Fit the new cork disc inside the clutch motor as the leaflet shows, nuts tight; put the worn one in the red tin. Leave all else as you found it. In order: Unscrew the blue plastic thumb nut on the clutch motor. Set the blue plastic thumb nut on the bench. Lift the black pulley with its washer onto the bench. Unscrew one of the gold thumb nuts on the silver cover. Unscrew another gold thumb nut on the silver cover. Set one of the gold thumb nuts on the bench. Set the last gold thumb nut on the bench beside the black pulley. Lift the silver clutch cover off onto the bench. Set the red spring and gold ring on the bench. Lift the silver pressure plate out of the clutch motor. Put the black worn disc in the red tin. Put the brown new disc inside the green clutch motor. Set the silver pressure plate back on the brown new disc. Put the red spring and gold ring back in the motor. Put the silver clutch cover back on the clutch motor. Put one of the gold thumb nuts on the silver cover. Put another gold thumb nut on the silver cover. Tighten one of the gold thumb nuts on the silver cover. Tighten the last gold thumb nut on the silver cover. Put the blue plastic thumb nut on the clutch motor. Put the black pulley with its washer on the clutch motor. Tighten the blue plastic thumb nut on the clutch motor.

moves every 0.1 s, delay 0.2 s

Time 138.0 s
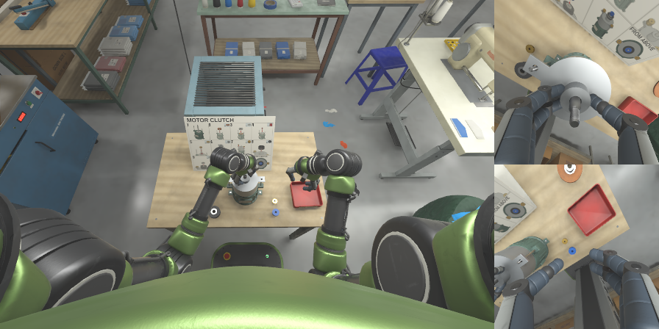C563 R549676319500600500586500450038t500472645i512527646m488527647e550653231 L496692331500600500587500550031t500524645i512475646m488476646e443654246 E500563

L500457499t500471486i500526490m500525490
L500456499t500470486i500527490
L500456499
L500457499
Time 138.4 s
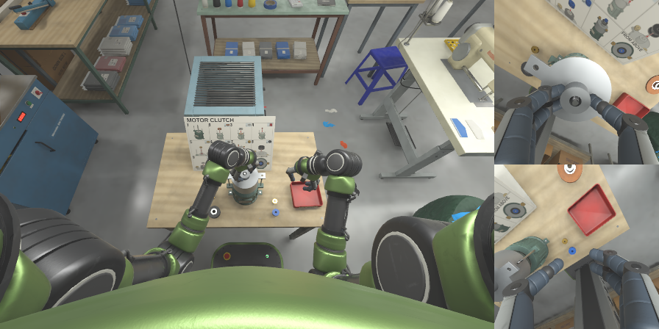C563 R549676319500600500586500450038t500472645i512527646m488527647e550653231 L496682331500600501587500550031t500524644i512475646m488477646e444653249 E500563

L500454499
L500448499
R491498500 L493445497499500500500
R477497504500501500500 L482447494
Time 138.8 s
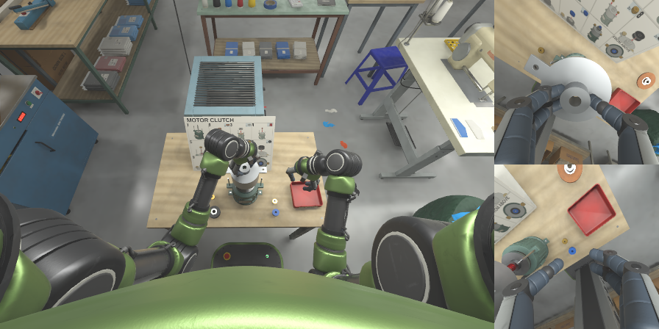C563 R549676319500600500586500450038t500472645i512527646m488527647e550653231 L496668331500600501587500550030t500523644i512475646m488477646e447653254 E500563

R460495508 L465459489
R446493511500502499500 L449476484
R437492513500502500500 L439494481
R433491513500503500500 L435508479
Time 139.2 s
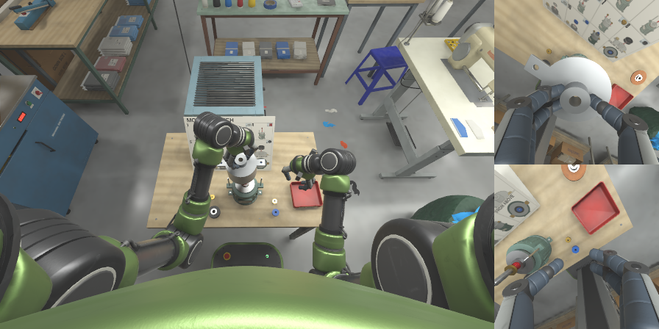C563 R543676320500600500586500449038t500472645i512527646m488527647e551653232 L491651330500600500587500550030t500523644i512475646m488477646e449652261 E500563

R432491514 L437519480
R432491514501502501500 L440527480
R433493514501502501500 L442532481
R434496514501503501500 L443534481
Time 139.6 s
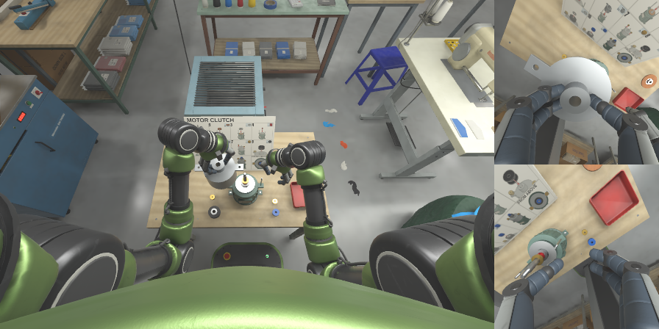C563 R522673325501600499585499447038t500472645i512527646m488527647e554654240 L471652324500600500587499550030t500523644i512475646m488477646e444653252 E500563

R444509511 L443534481
R462531507500502501500 L443534481
R481546503500502501500 L444536482
R494549500 L448539482
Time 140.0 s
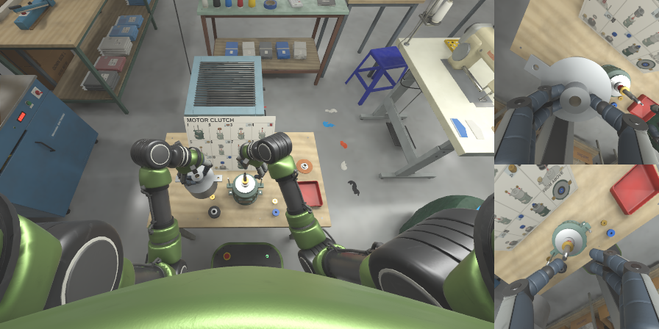C563 R500672330501600500583499445038t500472645i512527646m488527647e549653251 L452663318501600500587499550030t500523644i512475646m488477646e443653237 E500563

R500538499501502500500 L456546484
R502522499 L465553487
L476560492
R501502499 L487565495
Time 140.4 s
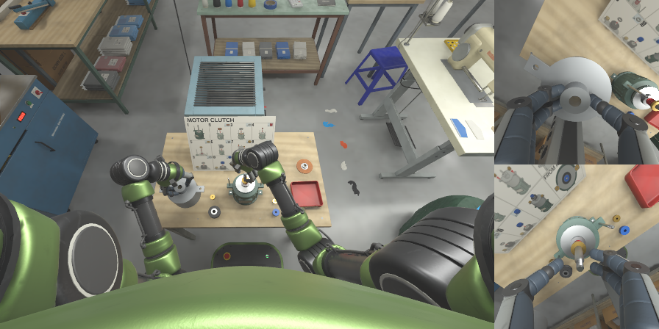C563 R495687331501600499582499443038t500472645i512527646m488527647e550653249 L434676313501600500586499550030t500523644i512475646m488477646e448652230 E500563

L495567497
L499568498
L500561498
L501549499
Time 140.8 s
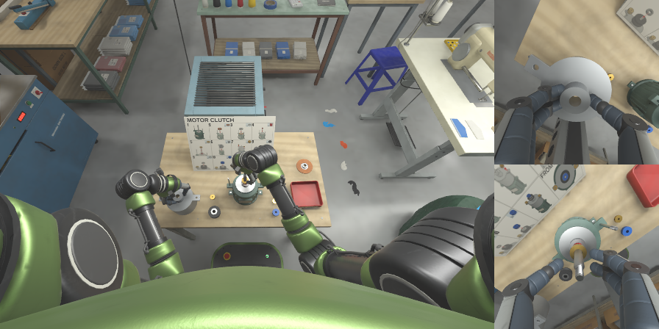C563 R496689331501600500582499442038t500472645i512527646m488527647e550653248 L428698311501600500586499550030t500523644i512475646m488477646e452651226 E500563

L501534499
L501522499500500500500
L501513499
hold
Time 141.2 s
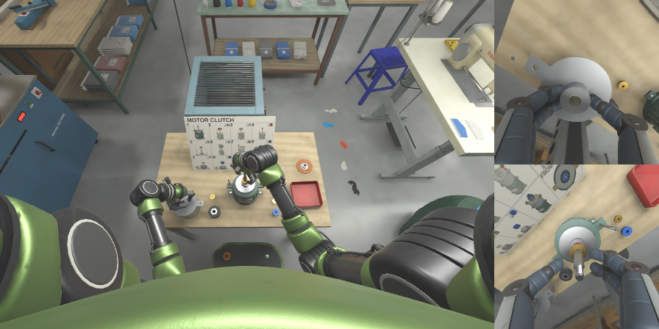C563 R496689331501600500582499442038t500472645i512527646m488527647e550653248 L428716311500600500586500550030t500523644i512475646m488477646e452651226 E500563

L500501499
L500499499
hold
hold
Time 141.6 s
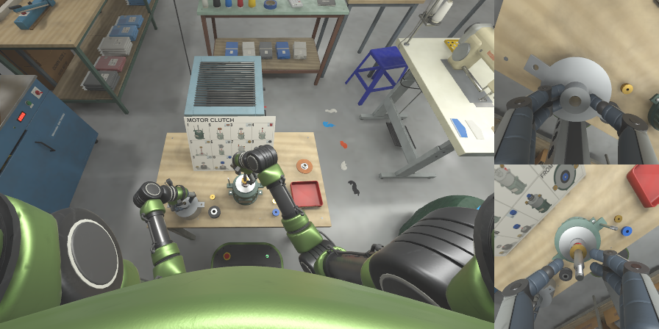C563 R496689331501600500582499442038t500472645i512527646m488527647e550653248 L428720311500600500586500550030t500523644i512475646m488477646e452651227 E500563

R500507499500500501500 L501499499500501500500t500485495i500514496m500513496
R501516499 Lt500499500i500501500m500501500
R501523499 Lt500501500i500499500m500499500
R501524499 L500499499500501500500t500502500i500497500m500497500
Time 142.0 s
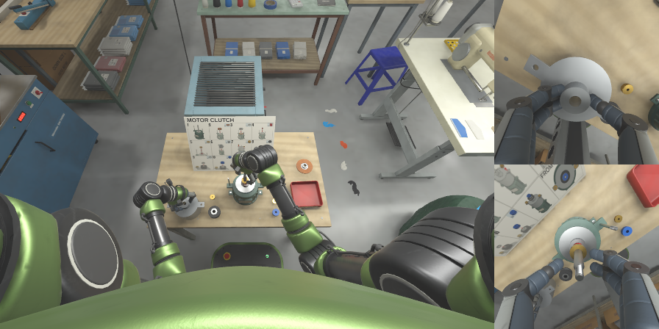C563 R495689331501600500582500442038t500472645i512527646m488527647e550653248 L428720311500600500587500550031t500524644i512475646m488477646e452651227 E500563

R501523499 Lt500503500i500496500m500496500
R501520499t500503501i500497501m500496500 L500497499t500508500i500492500m500491500
R500514499t500504501i500496501m500495500 L500488499t500508500i500494500
Rt500504500i500495500m500495500 L501475499500499500500t500504501i500498500m500496500
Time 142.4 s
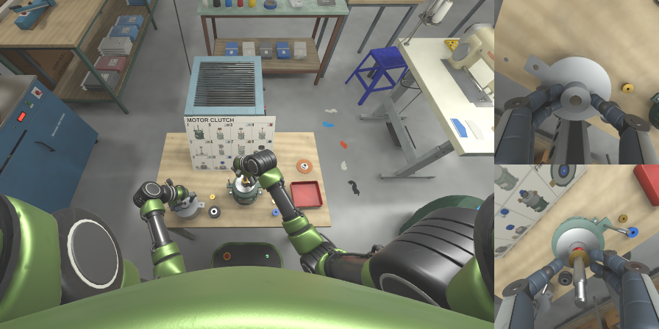C563 R496697331500600500582500442038t500472645i512527646m488527647e551654247 L428720311500600499587500549037t500527645i512472647m488474647e451652227 E500563

R500502499t500505500i500494500m500495500 L503459500t500509501i500492500m500491500
Rt500506500i500494500m500495500 L507447502t500516501i500484500m500484500
Ri500495500m500495500 L513440505t500520500i500480500m500480500
Rt500505500i500494500m500495500 L519438508
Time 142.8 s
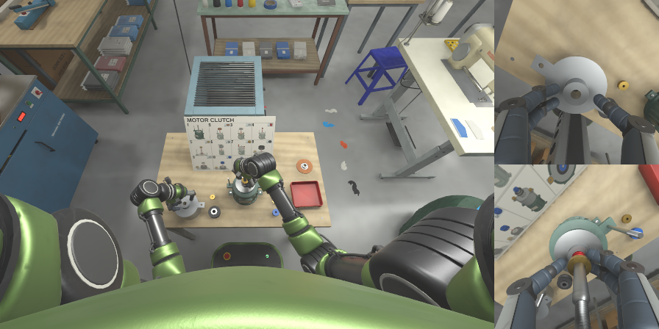C563 R496701331500600500582500442029t500476646i512522647m488522647e551654246 L428713311500600499587500549052t500535646i512466647m488466647e452651226 E500563

Rt500506500i500494500m500495500 L522439510
Rt500506500i500494500m500495500 L524439511
R500499499500499500500t500503499i500497499m500498499 L524439510
Rt500508496i500493497m500494497 L523440510
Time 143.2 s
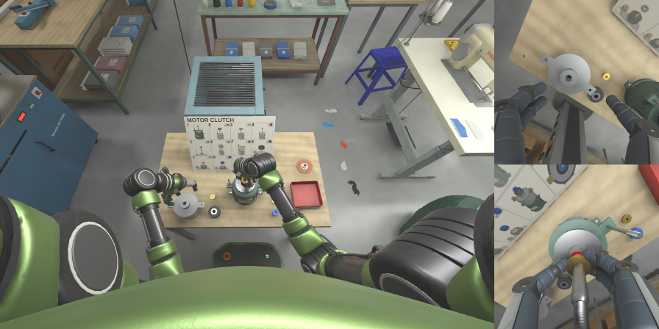C563 R496701331500600500582500442017t500482646i512517647m488517647e551654246 L433693314500600500587500550090t500554646i512447647m488447647e450652226 E500563

Rt500513494i500488495m500489496 L521448508
Rt500515493i500487494m500488495 L517458507
Ri500487495 L511472504
Rm500488495 L506484501
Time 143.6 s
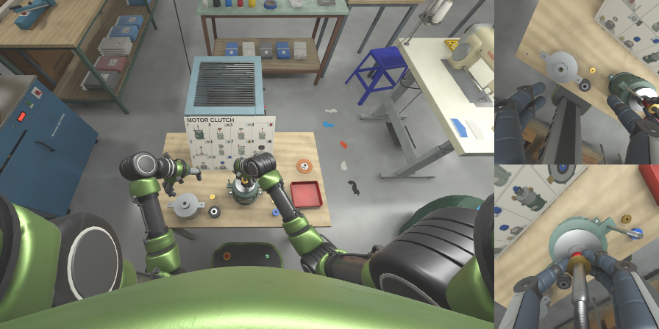C563 R496701331500600500582500443015t500484645i512516647m488516647e551654246 L440674317500600500587500550092t500555646i512446647m488446647e445653233 E500563

L503493500
hold
hold
hold
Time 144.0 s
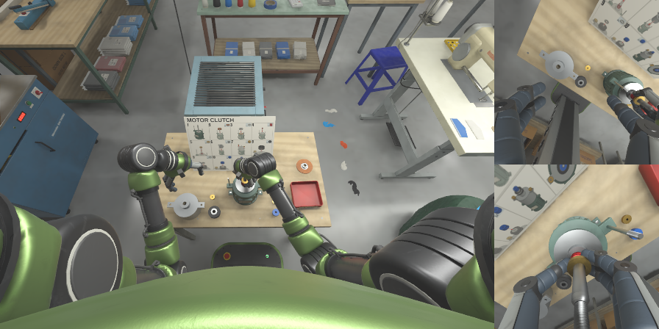C563 R496701331500600500582500443014t500485645i512515647m488515646e551654246 L443667318500600499587500550092t500555646i512446647m488446647e444653237 E500563

R500488499
R501476499
R500464499
R501459499
R500457499
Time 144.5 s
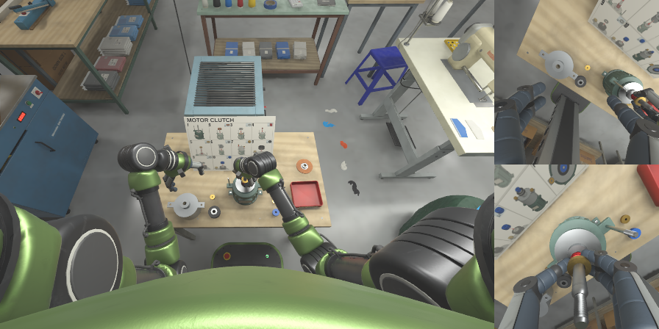C563 R496698331500600500582500443014t500485645i512515647m488515646e551654246 L444667319500600499587500550092t500555646i512446647m488446647e444653237 E500563

R501457499 L503500500500499500500
R500457500 L516502503499498499500
R502457500 L532504508497496498500
R508456502 L549506513496495497500
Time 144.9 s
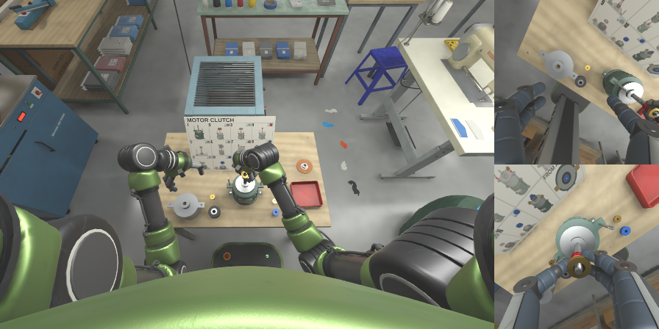C563 R496685331500600500582500443014t500485645i512515647m488515646e550653249 L444667319500600499587500550092t500555646i512446647m488446647e444653237 E500563

R517457506 L560507516495494496500
R534472514 L566508518494493495500
R549491521 L569508518494493494500
R559511524 L570508519494492494500
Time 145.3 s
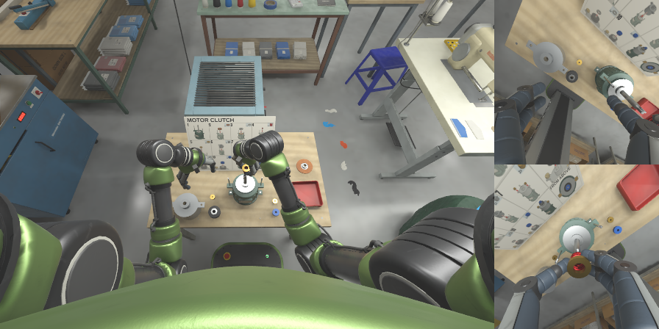C563 R498670332500600500582500443014t500485645i512515647m488515646e548653253 L457669322503600495584500554092t500555646i512446647m488446647e443653240 E500563

R561523525 L569509518494492494500
R557533523500501499500 L565514517494492495500
R551542521 L557522515494492495500
R539553516 L538538510496491496500
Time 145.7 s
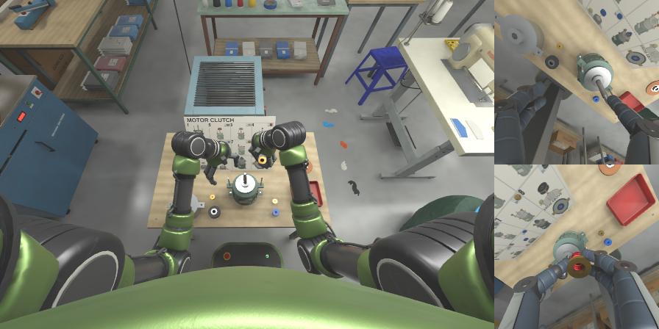C563 R515670339500600500582500443014t500485645i512515647m488515646e550653255 L480672328509599488579500561092t500555646i512446647m488446647e443654248 E500563

R526561511500500499500 L519553505499490497500
R514567505 L505557500500491498500
R505569501500500499500 L499550498501492499500
R501571499 L498532498
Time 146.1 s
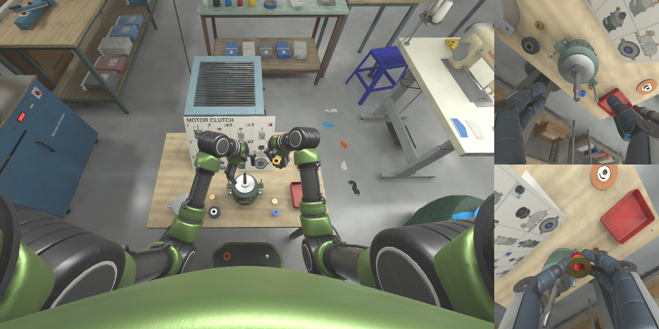C563 R529687346500600499582499442014t500485645i512515647m488515646e551653253 L494682332515598483573501568092t500555646i512446647m488446647e445653252 E500563

R499571499 L499516499
R499571499
R500568499
R500559499
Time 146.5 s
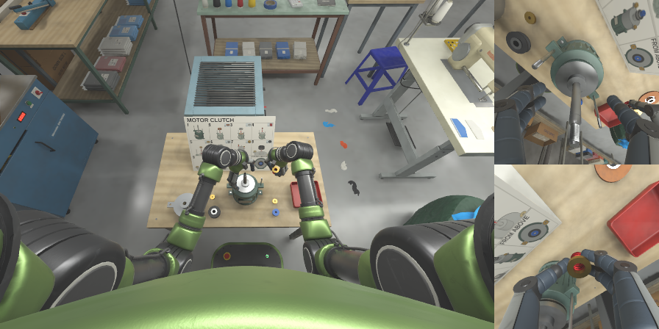C563 R531710347501600498582498443013t500485645i512515647m488515646e552653251 L495695332516597485568500573092t500555646i512446647m488446647e444654248 E500563

R500547498
R500532498500500499500
R500520499
R500510500
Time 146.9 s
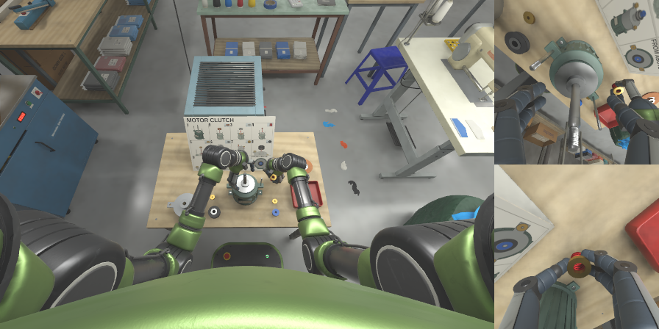C563 R530731346501600498582498443013t500485645i512515647m488515646e552653254 L495696332516598485568500573092t500555646i512446647m488446647e443654247 E500563

R500505499t500513495i500487495m500487495
hold
hold
hold
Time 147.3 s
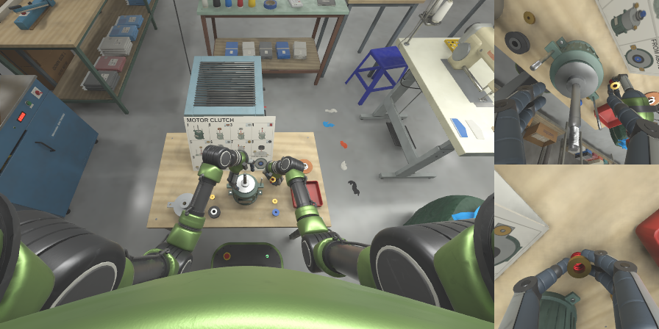C563 R530737346502600498582497443013t500485645i512515647m488515646e551653256 L495696332516598485568500573092t500555646i512446647m488446647e443654247 E500563

R500500499501501500500t500507498i500493498m500494498 L500508499500498500500
Rt500501500i500499500m500499500 L500516498500495500500
R500499499t500499500i500502500m500502500 L500522498500494500500
R500499499500501500500t500498500i500503500m500503500 L500522498500495500500
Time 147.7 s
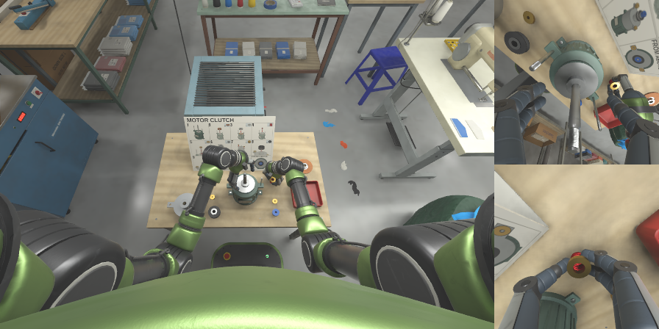C563 R530737346502600499582498442014t500484645i512515647m488515646e551653256 L495697332517597485567500574092t500555646i512446647m488446647e443654247 E500563

Rt500497500i500504500m500504500 L500520499
Rt500492500i500509500m500508500 L500518498
Rt500491500i500509500m500508500 L500516499
Ri500506500 L500515498t500496500i500504500m500503500
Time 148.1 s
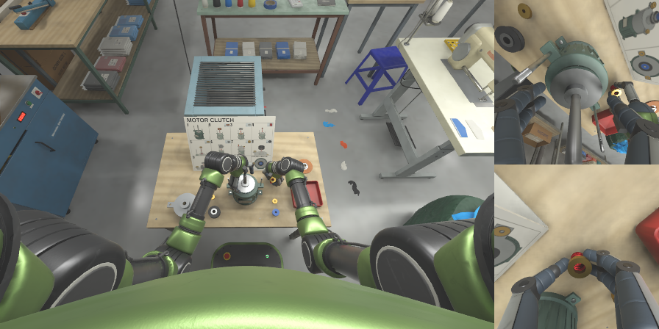C563 R531737346502600499581498441021t500481645i512519647m488519647e551653255 L495704332517597486563500577092t500555646i512446647m488446647e443654246 E500563

L500511499t500488500i500511500m500511500
R500498499 Li500511500m500511500
R500488499500499500500 Lt500498500i500502500m500502500
R500475498500498500500 L500501499t500491500i500505500m500506500
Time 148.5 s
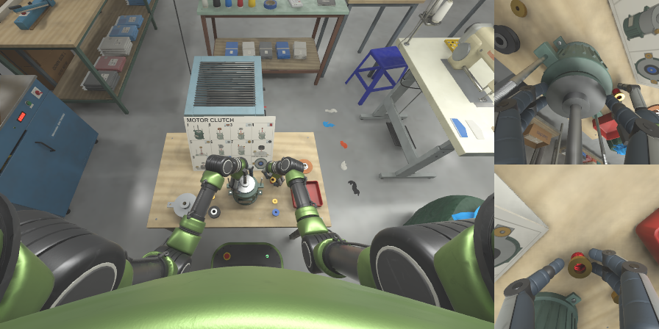C563 R531737346502600499581498441036t500473645i512526647m488526647e551653255 L495709332518597486563500577079t500548646i512453647m488452647e443654245 E500563

R502458496500497501500 Lt500481498i500513499m500514499
R504446493500496501500 Lt500475497i500518499m500519499
R511442484 Lt500477497m500519499
R516444474500497500500 Lt500474496i500521498m500524498
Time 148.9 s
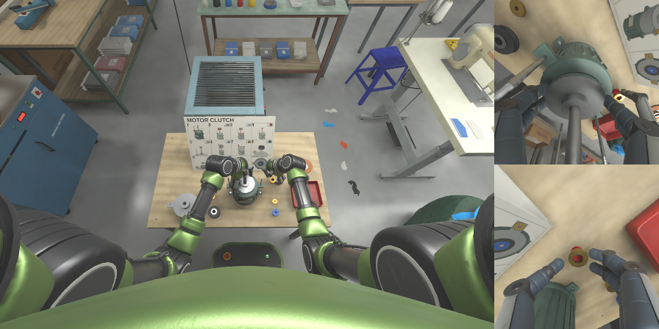C563 R531728346501600499582498443037t500473645i512526647m488526647e552653253 L495709332518597486563500578076t500546645i512454647m488452647e443654245 E500563

R521446467500498500500
R522447465500498501500
R523447465500498501500
R523447465500498501500
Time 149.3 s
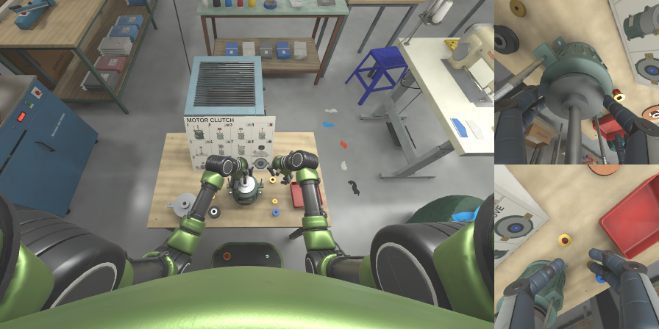C563 R536709338501600500584499446037t500473645i512526647m488526647e553654244 L495709332518597486563500578075t500545645i512455647m488453647e443654246 E500563

R523447465500497500500
R522449465
R518456470500498500500
R514466476
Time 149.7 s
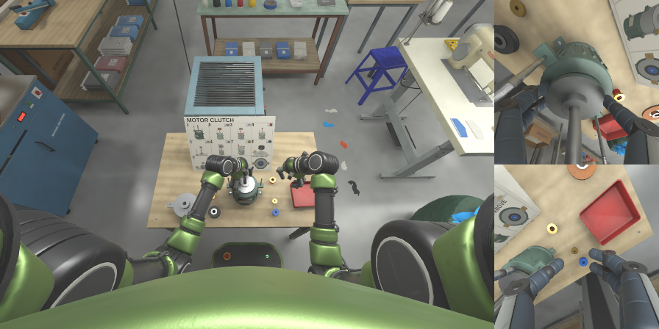C563 R543692327500600500585501448037t500473645i512526647m488526647e552653234 L495709332518597486563500578075t500545645i512455647m488453647e443654246 E500563

R509476484
R506485490499499500500
R504491494
hold
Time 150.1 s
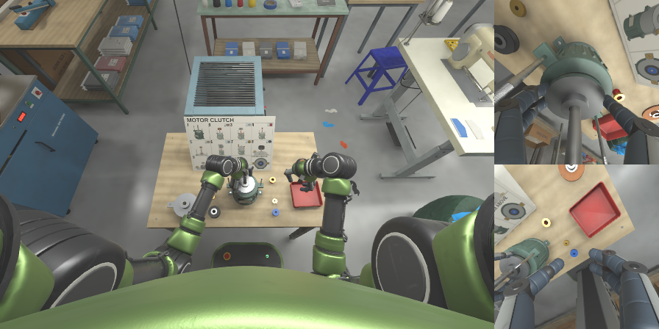C563 R548681319499600501586501449037t500473645i512526647m488526647e550653229 L495709332518597486563500578075t500545645i512455647m488453647e443654246 E500563

hold
hold
hold
L499492499501500502500
L500483498503500503500
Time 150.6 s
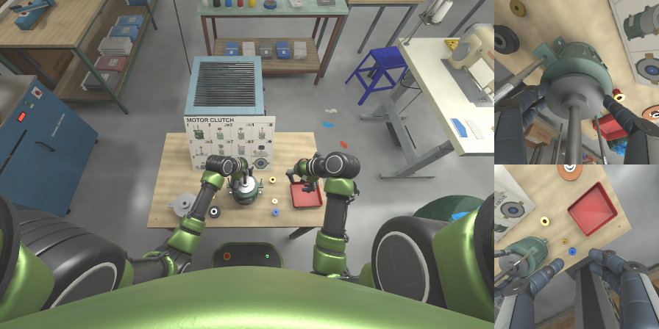C563 R549679318499600500586501450037t500473645i512526647m488526647e550653230 L495709332518597486563500578075t500545645i512455647m488453647e443654246 E500563

L500475498505502505500
L501469498507505507500
L502467497509509510500
L502467497510512511500
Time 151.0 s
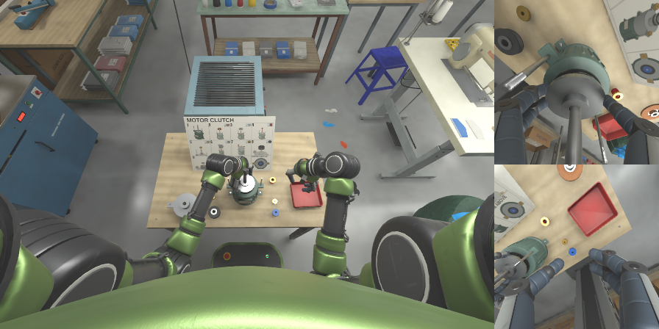C563 R549679318499600500586500450037t500473645i512526647m488526647e550653229 L495705332514598488564500577074t500546645i512455647m488453647e442654245 E500563

L502468497510515510500
L502471498509515508500
L501479498507511505500
L501487497504506503500
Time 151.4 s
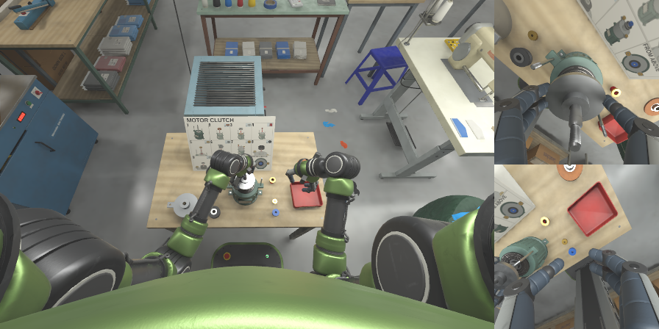C563 R549679318499600500586500450037t500473645i512526647m488526647e550653229 L495695332501600498574500568074t500546645i512456647m488453647e442654244 E500563

hold
hold
hold
hold
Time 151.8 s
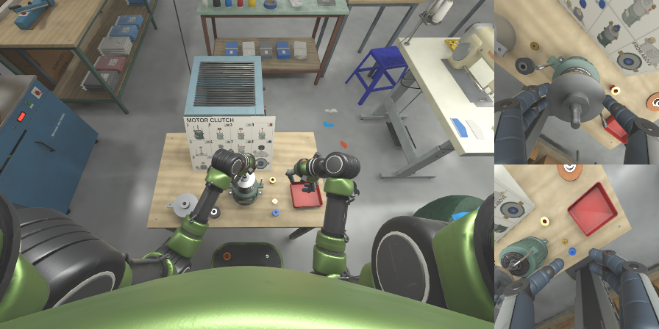C563 R549679318499600500586501450037t500473645i512526647m488526647e550653229 L495692332498600503578500562074t500546645i512456647m488453647e442654244 E500563

Rt500493502i500507501m500507502
Rt500478504i500522503m500522504
Rt500463502i500535502m500535502
Rt500463499i500536499m500535499
Rt500475496i500526496m500527496
Rt500486497i500516497m500516497
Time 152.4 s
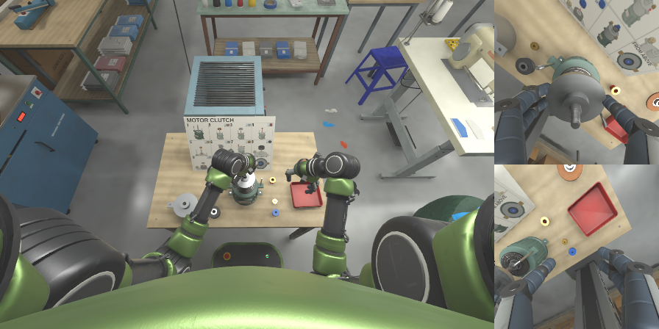C563 R549679318499600500586501450077t500452649i512546650m488546651e550652229 L495692332497600503578500562074t500546645i512456647m488453647e442654244 E500563

hold
Rt500497499i500503499m500503499
L500495498499500499500
L500487498496501497500
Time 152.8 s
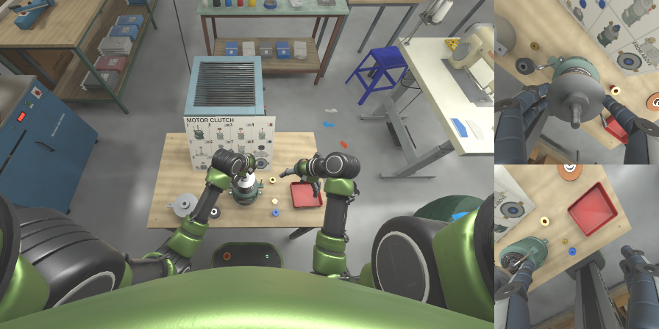C563 R549679318499600500586501450126t500425646i512574647m488574647e550652229 L495692332497600503578500562074t500546645i512456647m488453647e442654244 E500563

L499476499493503494500
L499465499493504494500
R497499499t500504500i500496500m500496500 L499457499494504495500
R484497502498502501500t500512500i500488500m500488500 L498452499496503497500
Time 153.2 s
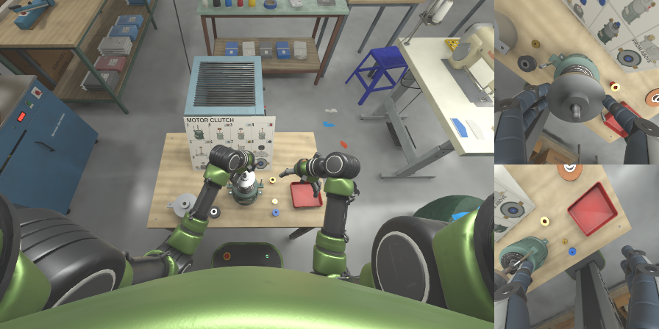C563 R549679318499600500586501450126t500425645i512574647m488574647e550653229 L495688332501600498579501561074t500546645i512456647m488453647e443654246 E500563

R468496506496503502500t500512500i500488500m500488500 L493450500498502498500
R451494511493505503500t500511500i500489500m500489500 L475461498
R440493514492506504500t500511500i500489500m500489500 L456476497
R433492514491506505500t500511500i500489500m500489500 L440492494
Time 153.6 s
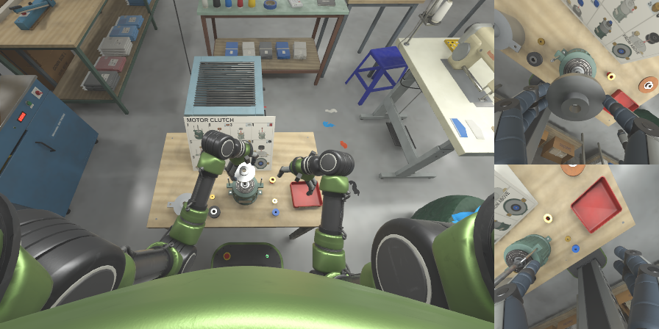C563 R543679320498600497585500448108t500437646i512562647m488562647e551653231 L494673332505600493581500558074t500546645i512456647m488453647e446653253 E500563

R430491514491506506500t500511500i500489500m500489500 L434502494
R430491514491506506500t500511498i500489497m500489498 L434510493
R431492514491507506500t500511494i500489493m500489494 L435516493
R434496514490507505500t500512488i500487487m500488488 L437520493
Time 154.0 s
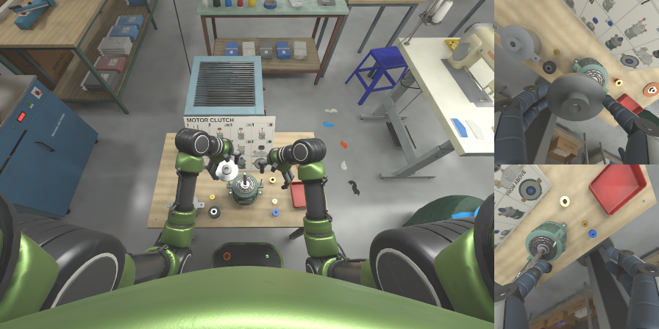C563 R521676325493599487582498442082t500450646i512549647m488549647e553654241 L475670331505600493582500558074t500546645i512456647m488453647e443653249 E500563

R440504513491507505500t500513486i500488487m500488486 L439524494
R458525509493508504500t500512490i500489491m500489490 L445532494
R478545504497509503500t500501500i500500499m500501500 L453539495
R494552500499508502500t500505498i500497498m500497499 L469539495
